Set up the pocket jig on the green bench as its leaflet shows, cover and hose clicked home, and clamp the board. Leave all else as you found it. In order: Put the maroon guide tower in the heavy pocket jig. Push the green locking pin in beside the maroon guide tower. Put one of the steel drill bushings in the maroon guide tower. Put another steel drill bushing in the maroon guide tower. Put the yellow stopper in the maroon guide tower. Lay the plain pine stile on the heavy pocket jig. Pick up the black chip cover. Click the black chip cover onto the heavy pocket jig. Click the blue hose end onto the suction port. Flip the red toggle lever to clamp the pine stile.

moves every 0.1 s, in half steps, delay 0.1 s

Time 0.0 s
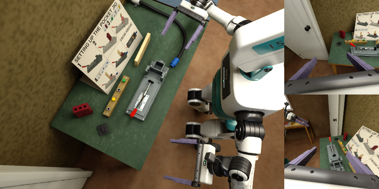C571 R537727384448548429426517565128e589761463 L526730254424563514520502598128e599748206

hold
B499500495
B495500481
R501500502 B491500463
L501498502 B487501448
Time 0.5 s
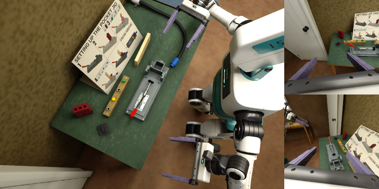C571 R540727387446548431429517568128e593761464 L524730258425563517524502597128e597748207

L499500503 B485501439
B485501437
R501500502 B486501442
B488500452
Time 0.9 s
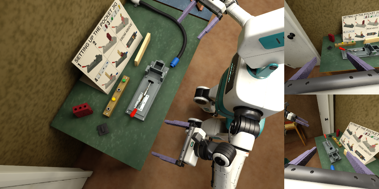C571 R557727402434548442442517580128e621761467 L517730277429563530541502591128e581748213

R499500498 B492500467
B497500486
R496500498 L498500497
hold
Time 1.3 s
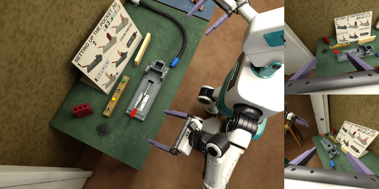C571 R565727407430548447449517584128e638761467 L516730286432563536548503587128e571748218

L502500499
hold
hold
hold
L486498504
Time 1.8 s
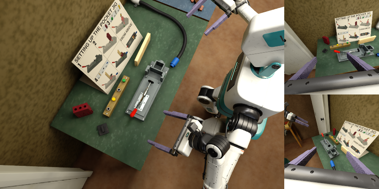C571 R564727407430548447449517584128e637761467 L516730286431563536548502588128e572748218

L467496511500498500500
L442492520500494500500
L427488522500492500500
L450492515501494502500
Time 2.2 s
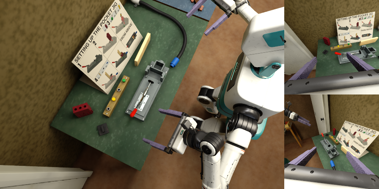C571 R565727407430548447449517584128e637761467 L509729288431564535547502588128e571743217

L483496506e494496501
L498498501e490512506
Le488514507
Le486516509
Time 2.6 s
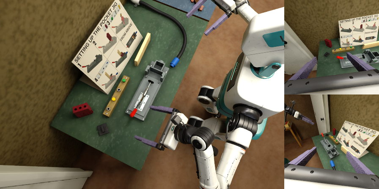C571 R565727407430548447449517584128e637761467 L502728290430563533544502590128e570738217

Le485516510
Le483516511
Le479516516
Le473520521
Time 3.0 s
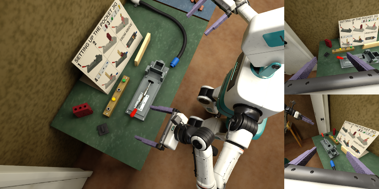C571 R565727407430548447449517584128e637761467 L502728290430563533544502590128e566741220

Le472526523
Le469526526
L500500500500500500460e465524534
L476498508500494500460e472502523
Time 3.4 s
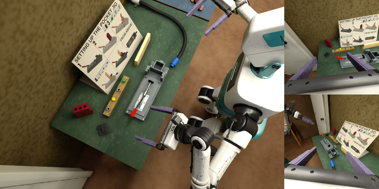C571 R564727407430548447449517584128e637761467 L502728290430563533544502590128e560747225

L441494518500484500460e472472515
L415492523500478500500e457468529
L404492527503476501460e446478546
L400498532502476503471e443484559
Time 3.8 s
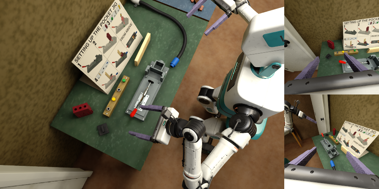C571 R565727407430548447449517584128e637761467 L491727293427563526535502594095e552743230

L398502533502474503500
L399508535502474503500
L402516536502474503500e458492564
L404524534502474503500e467490556
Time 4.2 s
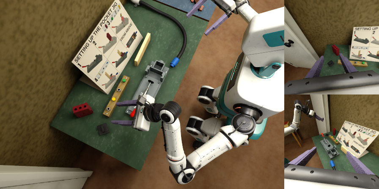C571 R564727407430548447449517584128e637761467 L470728300423563512517501599066e540742245

L408532534502474503500e468496565
L412544536501474502500e473494559
L418554535499474503500e478496556
L424562533500474504500e482496554
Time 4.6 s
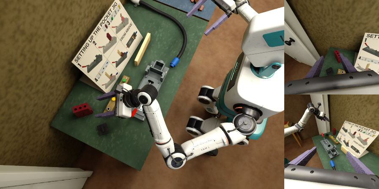C571 R564727407430548447449517584128e637761467 L450735308422562497498501600066e532739259

L432574535502476503500e485500555
L439580531502476503500e486494553
L447588528501476502500e489488554
L457586525501480502500e491486550
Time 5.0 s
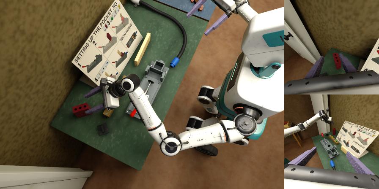C571 R564727407430548447449517584128e637761467 L435749315423561482479501598066e529737271

L465578520503488501500e496496538
L472564513503494501500e498506527
L483546506e497508518
L490526504
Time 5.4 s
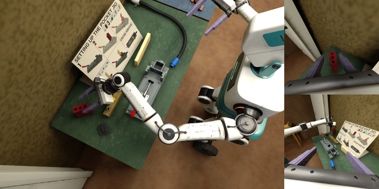C571 R565727407430548447449517584128e637761467 L427765319424560474468501595066e527736281

L497512502
hold
hold
hold
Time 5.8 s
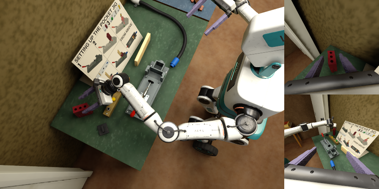C571 R564727407430548447449517584128e637761467 L426768319424560474468500595066e527737282

hold
L496508498
L492518495
L488528496e499496503
L485530495
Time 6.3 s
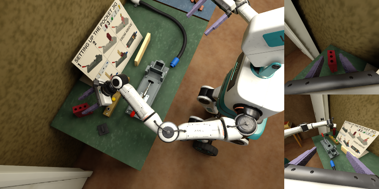C571 R565727407430548447449517584128e637761467 L425771319425561475468500595066e527738282

L482528495
L485532495
L490524495
L493516497
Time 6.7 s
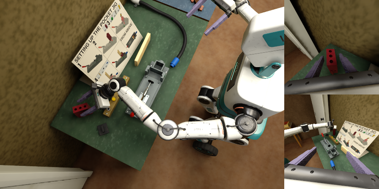C571 R564727407430548447449517584128e637761467 L421778317425561475468500595066e527738284

hold
hold
hold
L500500500500498500460
L500500500500498500460
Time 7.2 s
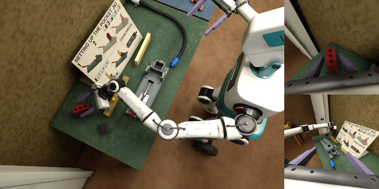C571 R565727407430548447449517584128e637761467 L421779317424560475468500595066e527739284

L500500500500500500460
hold
hold
L498500501500500500460
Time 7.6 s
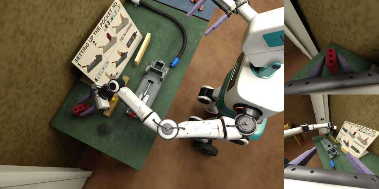C571 R565727407430548447449517584128e637761467 L421779317425560474468500595043e527739284

L498500501500500500490
L500500500500500500490
L500500500500500500490
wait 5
L501486502
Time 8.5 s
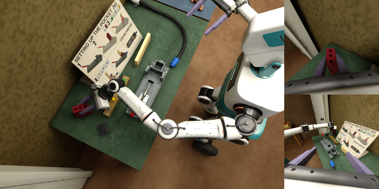C571 R565727407430548447449517584128e637761467 L421779317425560474468500595036e527739285

L507468503
L526452515501504502500
L549446526501506502500
L570450536500512500500
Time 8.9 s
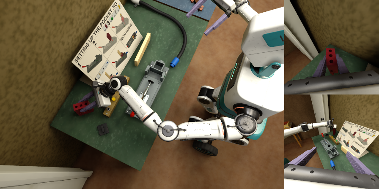C571 R564727407430548447449517584128e637761467 L424772319424560476470500595036e527737282

L583456545500518500500
L587462549500522500500
L588466551500524500500
L590470552499524498500
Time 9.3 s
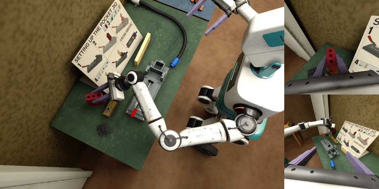C571 R564727407430548447448517584128e637761467 L440764328421560485481500598036e528735273

L592472553499524498500
L593474555500524500500
L592476553500524500500
L592478553500524500500e500488496
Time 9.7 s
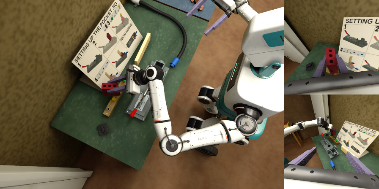C571 R564727407430548447448517584128e637761467 L462758341420560501502500600036e529733268

L595480554500524500500e499486503
L596482555500524500500e497488511
L596484555500524500500
L595486554500524500500
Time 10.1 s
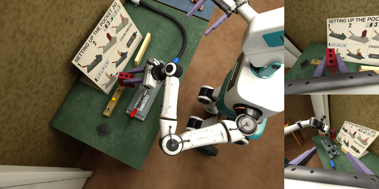C571 R564727407430548447448517584128e637761467 L482754352422560515519500598036e529731269

L596486555500524500500
L596490555500524500500
L594494552500522500500
L583500545502516499500e497482544
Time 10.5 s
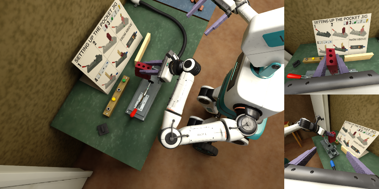C571 R564727407430548447449517584128e637761467 L503751364425560529537500593036e528729275

L568506537502510499500e499468540
L546514525e499478529
L525520513500502500500e502484518
L510520505e501484502
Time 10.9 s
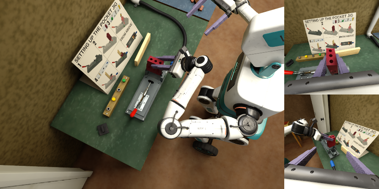C571 R565727407430548447449517584128e637761467 L516753371427560534542500591036e527725284

L504512502e501488497
L502506499e501496497
hold
hold
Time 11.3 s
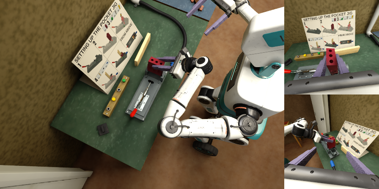C571 R564727407430548447449517584128e637761467 L517756371428560534543500591036e527723284

hold
hold
L499504498
L501510497
L501514497
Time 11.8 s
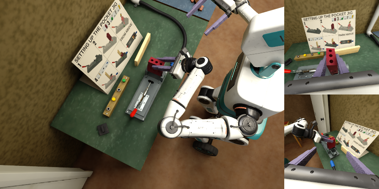C571 R564727407430548447449517584128e637761467 L517757371428560534542500591036e527723284

L502518499
L502530499
L500544500
L500550500
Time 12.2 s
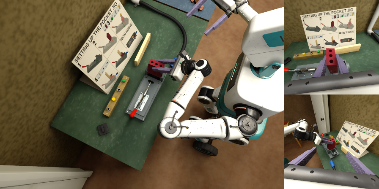C571 R564727407430548447449517584128e637761467 L517762371428560534543500591036e527726284

L502550499
L502538499499500498500
L500526500
hold
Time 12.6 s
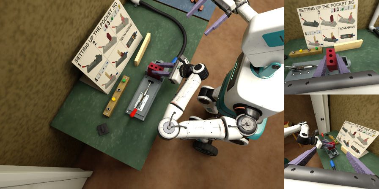C571 R564727407430548447449517584128e637761467 L517772371428560534543500590036e527732283

L502506499
hold
hold
L500502500500500500512
L500500500
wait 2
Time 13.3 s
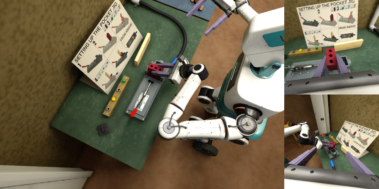C571 R565727407430548447449517584128e637761467 L517772371428560534542500591041e527732283

hold
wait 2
R484506493500500500460 L506486499
R465514486500498500460 L513472494
R440524476501496502460 L521454489e500464500
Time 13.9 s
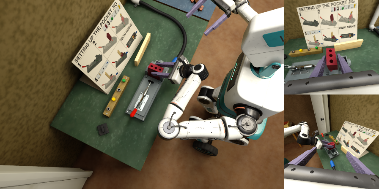C571 R563727406430548447449517584128e636761467 L517771371428560534542500591048e527732284

R419532466501494502500 L522444482e503446493
R406538460504492502460 L508450467e507444470
R403542459505488504460 L485464450499500498500e510466437
R404544456505488504460 L461476435498502497500e518490404
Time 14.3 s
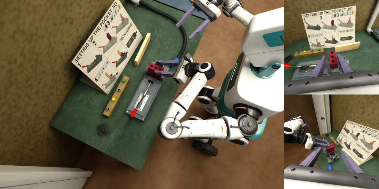C571 R547734400432548444444516582088e626764462 L521760366428560534543500591048e528722281

R404544456505488504460 L446482425497502495500e527504384
R404544456506488506460 L441488417497500495500e534520382
R405546458506488506500 L444492415497500495500
R405548458505488504500 L451498410497502495500
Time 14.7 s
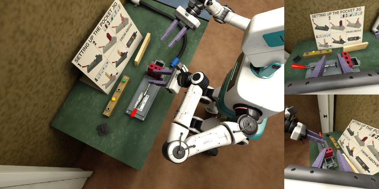C571 R526744390437549440436511576036e613767453 L510756351430563534543500590048e533723258

R407550457505488504500 L456500407498502497500
R409552456505488504500 L464506402500500496500
R411552456503488505500 L472508399497500495500
R411554456503488505500 L478512401497500495500
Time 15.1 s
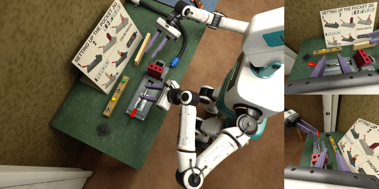C571 R506755381443550435428507569037e602767443 L501756330433566533544500590048e547727234

R413558455504488507500 L478514401497500495500
R417564455504488507500 L473512401497500495500
R423566456503490505500 L466510408497500495500
R437564459504492502500 L464506421
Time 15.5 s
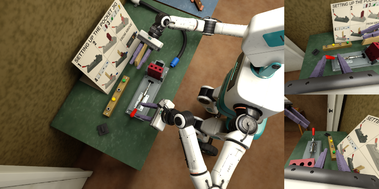C571 R488767371448550431421502561037e591764430 L496759308435569532545500590048e566730219

R450558465 L470506436499500498500
R466544476501500502500 L480504456
R483530487 L486502474
R494512494 L493500488
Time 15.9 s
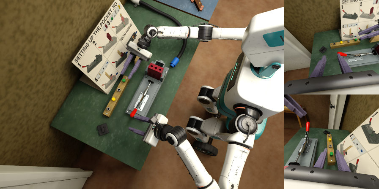C571 R477780363450550429418501558037e584760418 L489760294437571532545500589048e576730214

R499504498 L498500497
hold
hold
hold
R496506498
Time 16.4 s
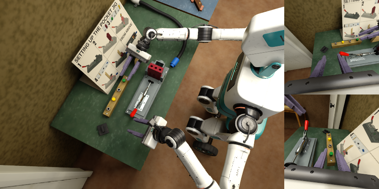C571 R476781362450550429419500558037e584760417 L488760293437571532545500589048e576730214

R494514494
R492520491
R492524491
R495520492
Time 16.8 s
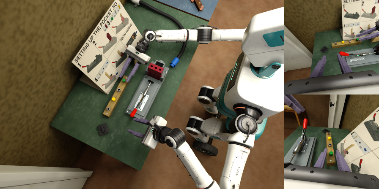C571 R475785361450550429419500558037e583760415 L489760293437571532545500589048e576730214

R496514493
hold
hold
hold
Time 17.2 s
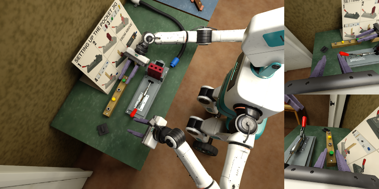C571 R474787360450550429419500558037e583760413 L489760293437571532545500589048e576730214

R501500502500500500464
R500500500
hold
hold
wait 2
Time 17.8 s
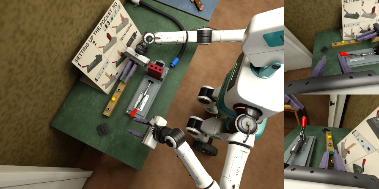C571 R474787360450550429419500558017e583760413 L489760293437571532545500589048e576730214

hold
hold
R500484500
R500466500
R501452502
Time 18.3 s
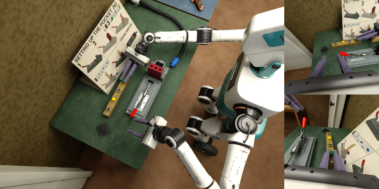C571 R474785360450550429419500558017e583759413 L488760293437571532545500589048e576730214

R503442501501500502500e497488507
R513426499506498506500
R526412496510494512500
R541406498520490521500
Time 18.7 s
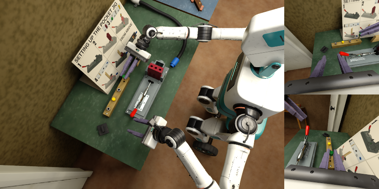C571 R476771360449551431418496557017e582757416 L488760293437571532545500589048e576730214

R553408495528486530500
R562410494536484534500
R570414494539482537500
R577422492541480536500e509476537
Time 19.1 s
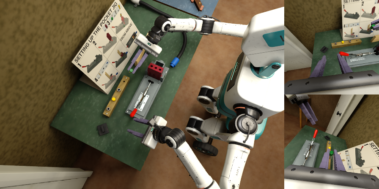C571 R488751359443554438418465545017e585754426 L488760293437571532545500589048e576730214

R586434491542480533500
R595452490544480532500
R602472490545478531500
R605504491546476528500
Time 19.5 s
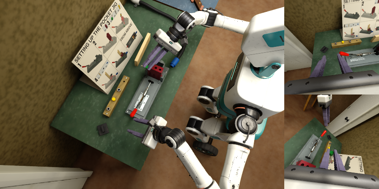C571 R508738357437557447426434517017e588749435 L489760293437571532545500589048e576731214

R602534493546476525500
R593558494547478522500
R582574496546476521500e522516519
R573588496548476520500e521524518
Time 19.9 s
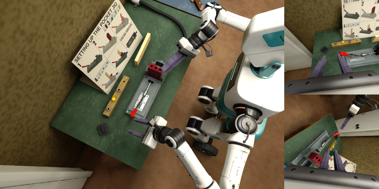C571 R526744356433560456439422485017e593747443 L489760293437571532545500589048e576731214

R564596500547476518500e521518518
R555600501547476515500
R544602503545476515500
R534596505534482509500
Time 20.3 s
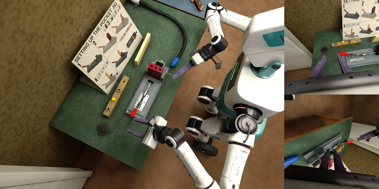C571 R542767356431565467459428444017e597752447 L489760293437571532545500589048e576730214

R522586510522488505500
R506560513511494503500
R492536514504498500500
R487516513
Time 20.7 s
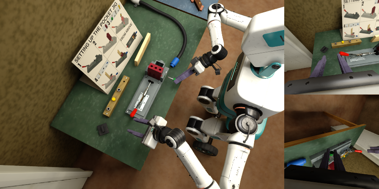C571 R545783358431566471467435431017e602757449 L489760293437571532545500589048e576730214

R486504509500500500500
hold
hold
hold
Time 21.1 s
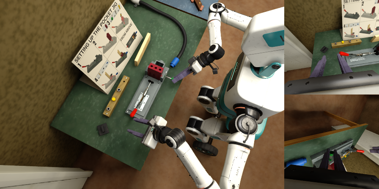C571 R543784359431566471467436431017e604758451 L489760293437571532545500589048e576730214

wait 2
R495500503501500502500
R489502505501502502500
R487502506
R487500506
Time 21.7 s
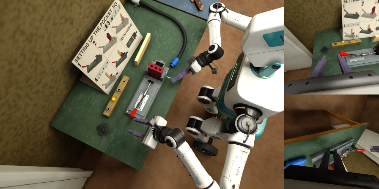C571 R542785360430566472467436431017e604758451 L489760293437571532545500589048e576730214

R482500509
R477500512
R474500514
R474500514
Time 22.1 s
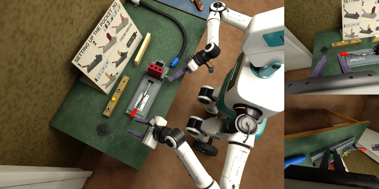C571 R537785362430566472467436431017e604757451 L489760293437571532545500589048e576730214

R479498511501500502500
R484498508501502502500
R486498509
hold
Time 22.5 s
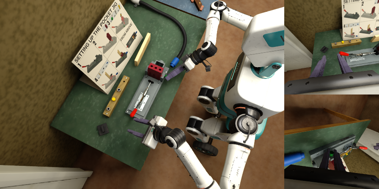C571 R535785364431566472467436431017e605756452 L489760293436570532545500589048e576730214

hold
R493500504501502502513
R498500501
hold
R498500501501500502500
